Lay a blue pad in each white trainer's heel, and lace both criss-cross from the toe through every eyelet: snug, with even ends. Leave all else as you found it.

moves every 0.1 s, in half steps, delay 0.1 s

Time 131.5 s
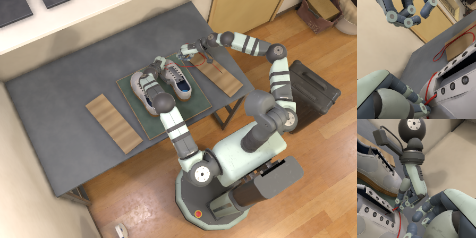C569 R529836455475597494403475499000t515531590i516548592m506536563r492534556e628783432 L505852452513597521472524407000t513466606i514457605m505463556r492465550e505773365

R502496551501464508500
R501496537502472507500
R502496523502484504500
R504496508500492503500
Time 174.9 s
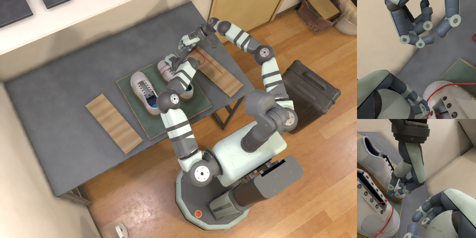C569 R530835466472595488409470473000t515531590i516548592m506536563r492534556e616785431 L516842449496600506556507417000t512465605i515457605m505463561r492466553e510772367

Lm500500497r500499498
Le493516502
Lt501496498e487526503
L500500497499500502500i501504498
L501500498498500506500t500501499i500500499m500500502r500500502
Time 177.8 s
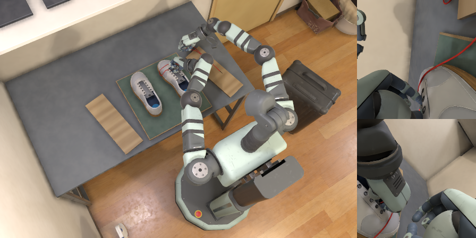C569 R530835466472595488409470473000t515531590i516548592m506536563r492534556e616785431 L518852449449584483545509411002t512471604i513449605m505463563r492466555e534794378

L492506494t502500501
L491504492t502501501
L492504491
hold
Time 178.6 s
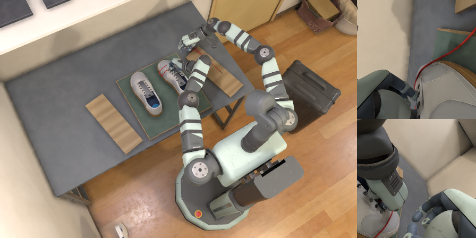C569 R530835466472595488409470473000t515531590i516548592m506536563r492534556e616785431 L516854448449584483545509411001t512471605i513450605m505463563r492466555e531795377

Lt500494500i500504500
L498500496i500504500
Lt500494499i500505500
L498500496500500500500t501494500i501505500
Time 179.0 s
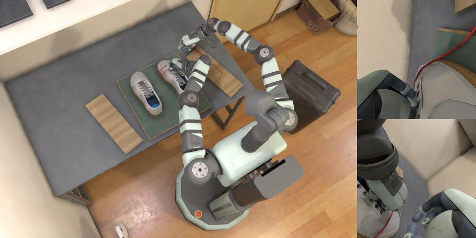C569 R530835466472595488409470473000t515531590i516548592m506536563r492534556e616785431 L516854448449584482545509411000t512467605i513453606m505463563r492466555e531795377

Lt501494499i501505499
Lt501493499i501507498
L500498497t501494499i501507498
Li501504499
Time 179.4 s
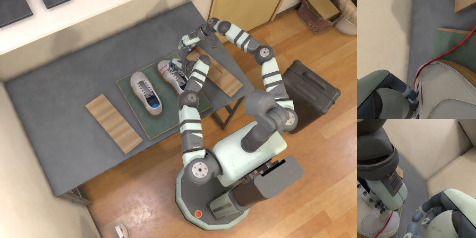C569 R530835466472595488409470473000t515531590i516548592m506536563r492534556e616785431 L516854448449584482545508411000t512464605i514455606m505463563r492466555e531795377

Lt501491497i501509497m500500498r500500499
Li501508498m500500497r500500498
hold
Lm500500497r500500498
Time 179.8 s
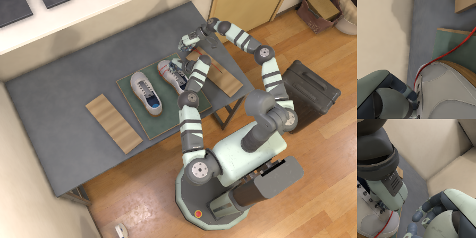C569 R530835466472595488409470473000t515531590i516548592m506536563r492534556e616785431 L516854448449584482545508411000t511465606i514454606m505463561r492466554e531795377

Lr500500498
Lm500500498
Lr500499498
L499498494501502496500
L499496494502502491500
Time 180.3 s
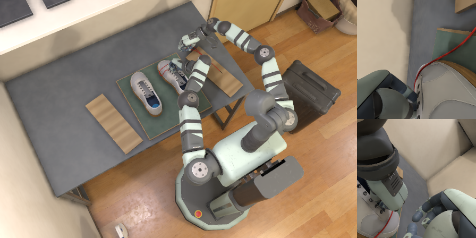C569 R530835466472595488409470473000t515531590i516548592m506536563r492534556e616785431 L516854448449584482545508411000t511465606i514455606m505463558r492466551e531795377

L498496496504504485500
L500496497508506481500
L501494496508508478500
L503494497508506478500e447502485
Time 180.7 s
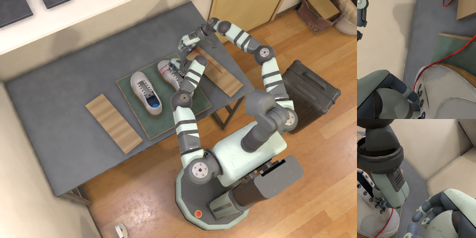C569 R530835466472595488409470473000t515531590i516548592m506536563r492534556e616785431 L516854448458590487542507410000t511465606i514455606m505463558r492465551e524793376

L503494497506504484500
L500496497505504488500
hold
hold
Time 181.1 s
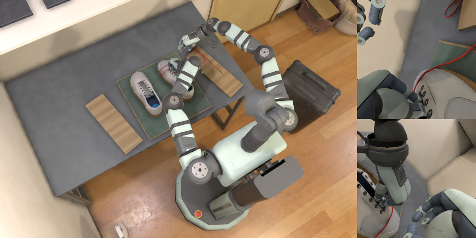C569 R530835466472595488409470473000t515531590i516548592m506536563r492534556e616785431 L517853448468594492540506408000t511465606i514455606m505463558r492465551e515792373

hold
L501498496501502496500
L501496496502504491500
L498494496504508483500
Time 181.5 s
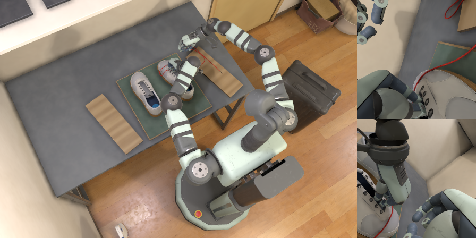C569 R530835466472595488409470473000t515531590i516548592m506536563r492534556e616785431 L517853448469595492539505408000t511465606i514455606m505463558r492465551e513792373

L498492496505514478500
L497490495508518475500
L497488495509520474500
L498488493510522475500
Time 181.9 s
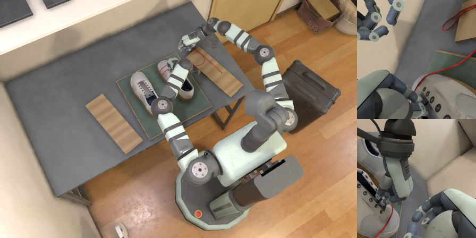C569 R530835466472595488409470473000t515531590i516548592m506536563r492534556e616785431 L517851448484599499530504405000t511465606i514455606m505463558r492465551e504792368

L498488493509522479500
L498488493509518486500t502489497i502509497m500500499
L498490496506512492500t502490497i502508497
hold
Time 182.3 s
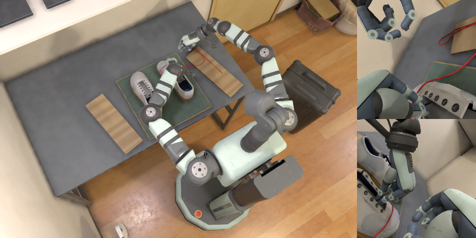C569 R530835466472595488409470473000t515531590i516548592m506536563r492534556e616785431 L517849448497600507516507402000t512466606i514455606m505463557r492465551e493793361

hold
hold
L500498497
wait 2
R505500497t500498500i500502500 L500496497502498494500
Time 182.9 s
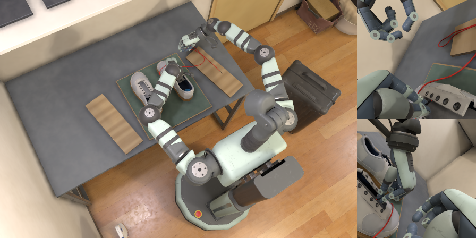C569 R530835466472595488409470473000t515531590i516548592m506536563r492534556e616785431 L517849448498600507515507401000t512466606i515456606m505463557r492465551e491793360

R509502495501498498500t500494500i499506500 L500494497506494489500
R514504496501496498500t500491501i499509500 L500492497511490483500
R514506496501496498500i499507500 L500488497515486479500
R521510497503496497500t499496500 L500486497516482474500e477528478
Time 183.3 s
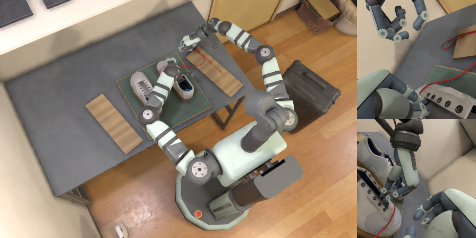C569 R531835465473595488409471472003t515528590i515551592m506536563r492534556e617785431 L517848448503599510518509402000t512466606i515456606m505463557r492465551e489795358

R528512495504494495500 L500484497517482473500
R535514495504490495500t500500499 L500484497519482471500t501489497
R538516495504490495500 L498480496520482473500
R539520493505490494500 L498478496520482473500i500508497
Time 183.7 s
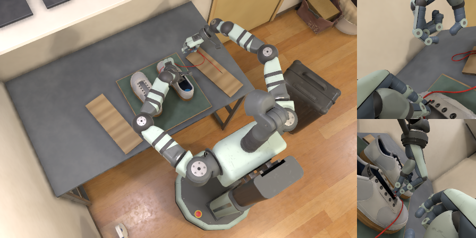C569 R536838465475596489409473468012t514522591i514557592m506536563r492534556e620785431 L517845448519596522532515407000t512466606i515456606m505463557r492465551e484800352

R544520494505490494500 L495476496519482471500t501488497
R544518494505488494500 L495474496519482471500r500500499
R542518496504488493500 L497474495520482473500e488530474
R541520495504490493500 L497472495520482473500i502509497m500500499
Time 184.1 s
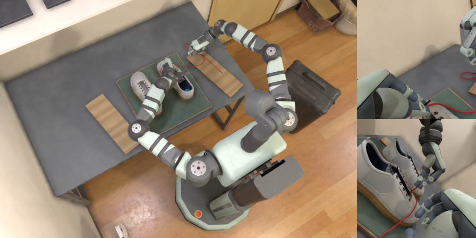C569 R544842465480597490411478460011t514522590i514557592m506536563r492534556e624783432 L517840449534586538547519414000t511466606i514456606m505463557r492465551e480804346

R541520495505490494500 L492470494517482473500
R541520495505490494500 L492462494517482473500t502487496
R542518496505490494500 L491458492519480471500
R544520494505488494500 L489448491520480473500
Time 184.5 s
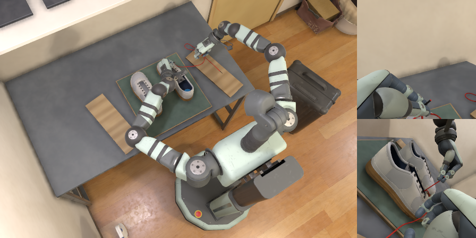C569 R554847464486599492414484452011t514522590i514557592m506536563r492534556e627782432 L516833448545571555563518425000t512466606i515456606m505463556r492465550e477808341

R542518496505488494500 L486442489520482473500r500499499
R541518495504490493500 L483434489520482473500m500500499e493506484
R541518495504490493500 L483432489519482471500i500510497e493504486
R541520495505490494500 L483434489517482473500e495504491
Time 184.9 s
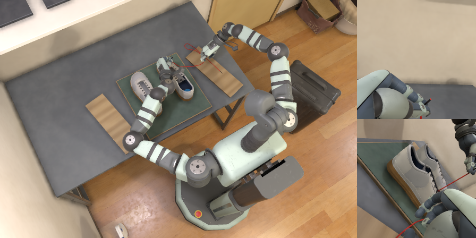C569 R562851464491599494417490445011t514522590i514557592m506536563r492534556e630781431 L513820447549552570576513437000t512466606i515456606m505463556r492465549e475809336

R542520496505488494500 L483432489519482474500
R542520496505490494500 L483434489519482474500t502487496
R538518495504490495500 L486436491516484477500i502511496
R535516495504492495500 L489440491510490485500r500500499
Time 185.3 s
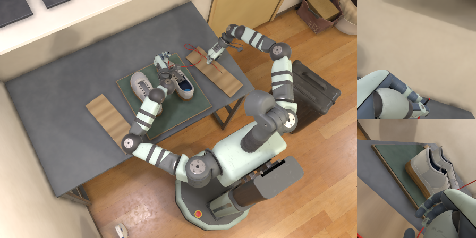C569 R571856463496600497421495438011t514522590i514557592m506536563r492534556e632779431 L509806446548533581585504448000t511465606i514455606m505463555r492464549e474809334

R532514496504492495500 L494440492505496494500m500499499
R524510496504494495500 L497442495t502487496e504476514
R515506497503496497500 L497446495
R513504497501496498500 L497452495
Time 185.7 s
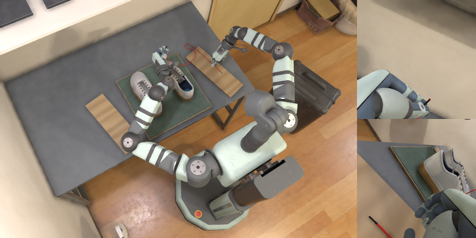C569 R577859463499600499425498434011t514522590i514557592m506536563r492534556e634778431 L508795445546526585588500452000t511465606i514455606m505463554r492464548e474805336

R511504496 L495462496
R508502496501498498500 L500478497
hold
R500498497
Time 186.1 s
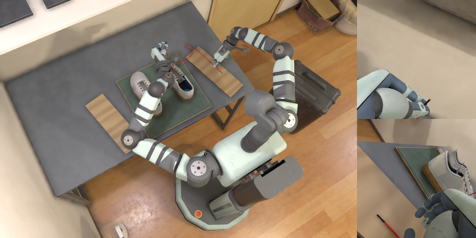C569 R580860463500600500426500433011t514522590i514557592m506536563r492534556e634778431 L507786444546526585588500452000t511465606i514455606m505462554r492464548e474800337

hold
L500498497
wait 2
R500498500
hold
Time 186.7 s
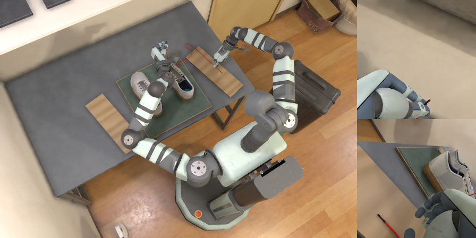C569 R580860463500600500426501432011t514522590i514557592m506536563r492534556e634778431 L507786444546526585588500452000t511465606i514455606m505462554r492464548e474800338

hold
hold
R498508499t500503500i500497500
R497520500t500502500i500497499m500500499r500500499
R496536505t500501500i500499500
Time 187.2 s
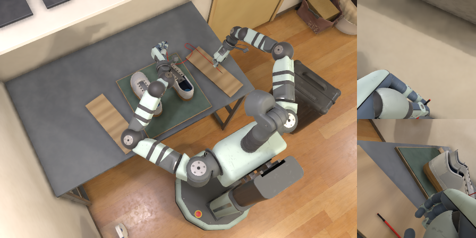C569 R580860463500600500426501432011t514522590i514557592m506536563r492534556e633778431 L507786444546526585588500452000t511465606i514455606m505462554r492464548e474800338

R495546506i500499500
R496542505t500502499i500497499
R497530500500502500500t500501500i500499500r500500501
R500520497t500501500i500498500r500500501
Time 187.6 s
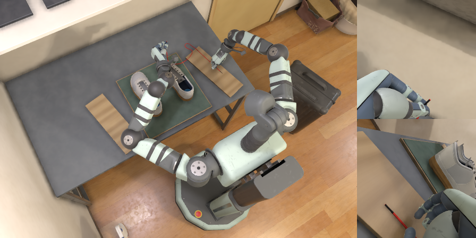C569 R579869464500600500426500432008t514524590i515554591m506536562r492534555e630784432 L507786444546526585588500452000t511465606i514455606m505462554r492464548e474800338

R501516498t500500501i500501501
R501508498
hold
hold
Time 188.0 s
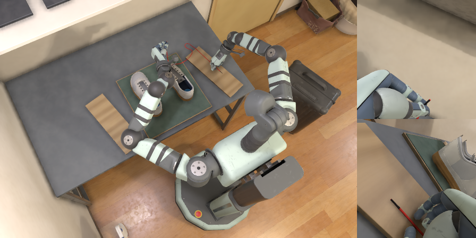C569 R579873465500600500426500433007t515525591i515554592m506536562r492534556e629787433 L507786444546526585588500452000t511465606i514455606m505462554r492464548e474800338

hold
hold
R501500498
R501502498
hold
R500502497
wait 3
R503502497t500503500i500497501
Rt500505500i500496501
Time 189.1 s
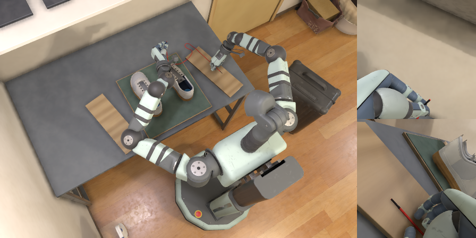C569 R578873465500600500426500433007t514525591i515554591m506536562r492534556e629787433 L507786444546526585588500452000t511465606i514455606m505462554r492464548e474800338

Rt500504500i500495501
Ri501495500
Rt500502500i501495500
Rt500502500i501495500
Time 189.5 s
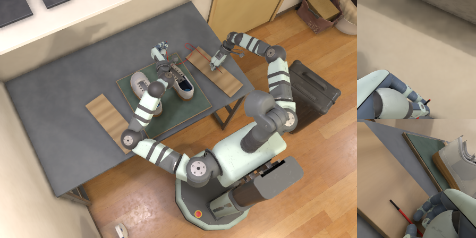C569 R578873464500600500426500433001t515529591i515550592m506536562r492534556e629787433 L507786444546526585588500452000t511465606i514455606m505462554r492464548e474800337

Rt500503500i500495500
Rt500503500i500495500
Rt500504500
Rt500504500i501496500
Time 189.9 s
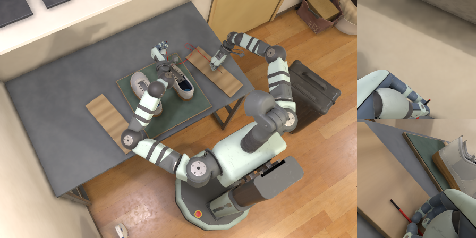C569 R578873464500600500426500433000t515532591i516545592m506536562r492534556e629787433 L507786444546526585588500452000t511465606i514455606m505462554r492464548e474800338

Rt500504500i501496499
Rt500505500i501495499
Rt500501499i500499499
Rt500503498i500496498r500500499
Rt501506496i501493496m500500498r500500497
Rt501508495i502492495m500500497
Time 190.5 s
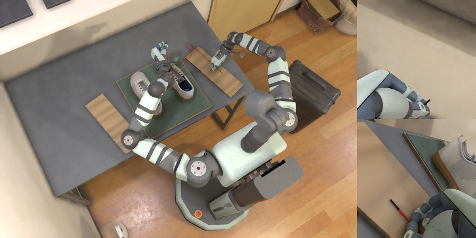C569 R578873464500600500426500433000t515534591i516544592m506536562r492534556e629787433 L507786444546526585588500452000t511465606i514455606m505462554r492464548e474800338

hold
Ri502492496m500500497r500500498
Rm500500497r500500498
Rr500500498
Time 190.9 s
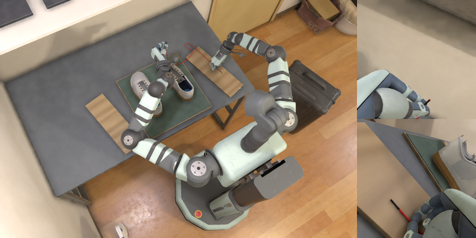C569 R578873464500600500426500433000t515534591i516544592m506536558r492534552e629787433 L507786444546526585588500452000t511465606i514455606m505462554r492464548e474800338

Rm500500497r500500498
R503500500r500500498 L494502495
R503496500m500500498r500500498 L482506490500502503500
R500488500m500501498r500501498 L461516481499506507500
R497478497r500501498 L436526468498512512500e474526434
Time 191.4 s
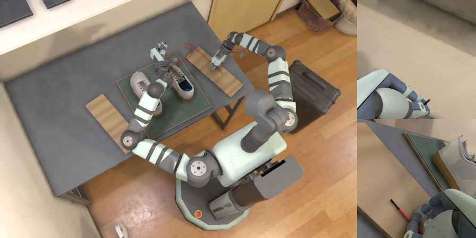C569 R579873465500600500426500433000t515534591i516544592m506536555r492534549e629787433 L505787443546526585588501452000t511465606i514455606m505462554r492464548e473800336

R487474500499506502500 L418536458500516516500
R472474505500514503500m500501499r500501499 L410540455500518518500
R461474512499520504500 L414546457499520523500
R454470514499522504500r500501499 L418550461500524526500
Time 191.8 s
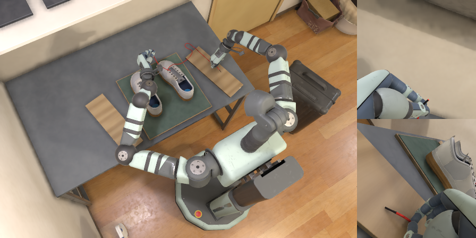C569 R577869465500600500424499435000t515534591i516544592m506537553r492535548e630785432 L492793438551531581583508445000t511465606i514455606m505462554r492464548e468805320

R453470516496524505500 L430552465500526526500
R452470515498526506500 L440548469500526526500e499512473
R452470515498526506500 L454546477500526528500
R452470515498524506500 L470544486500528528500
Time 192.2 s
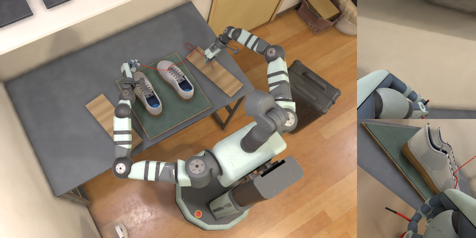C569 R566863469496600498413496451000t515534591i516544592m506538553r491536547e628786432 L474805429558542570568524430000t511465606i514455606m505462554r492464548e467807309

R452470515498524506500 L485540493500528528500
R450470516499526504500 L494538498498526527500
R452470515499526504500 L502536501497526529500
R452468515498526506500 L508534506499526530500
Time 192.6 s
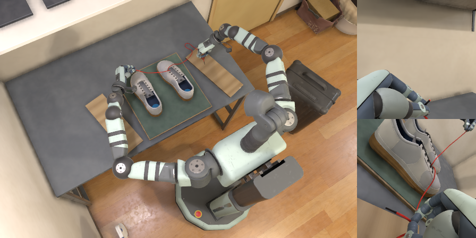C569 R555857472492600498406492467000t515534591i516544592m506538553r491536547e624786432 L470814427560554559547536420000t511465606i514455606m505462554r492464548e467807310

R453470516498524506500 L514532509500526528500
R453470513498524506500 L515532510500526528500
R455472510498524506500e471510494 L517530511498526527500
R455472507499526504500e473510496 L520528511498526527500
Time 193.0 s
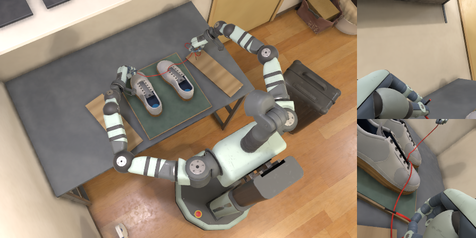C569 R544850476488599498402488484000t515534591i516544592m506538553r491536547e620786432 L471822429558566548523544413000t511465606i514455606m505462554r492464548e467805316

R457478501499526504500e478504495 L524526512500526528500
R459480497498526506500e484502497 L528524513500526528500
R462482489498524506500 L531522515500526528500
R467486483499524504500 L534520518500526528500
